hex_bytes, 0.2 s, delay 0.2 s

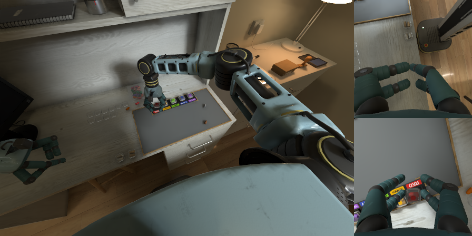R -110 495 387, 1 98 -19, -100 0 -2, 29, tips 19 -23 131, 19 23 131, -19 24 131, -19 -23 131. L -382 400 93, 41 91 9, 20 0 -98, 0, tips 1 0 132, 19 -13 105, -19 -13 106, -19 12 105. Base. Head -22 57. Camera 563, 0 84 54, 100 0 0

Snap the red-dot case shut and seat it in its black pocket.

7BE7FB8A7810804787BD6800800800800800800800800800800800800800800800800800800FFF800800800800800800800800800800800800800800800800800
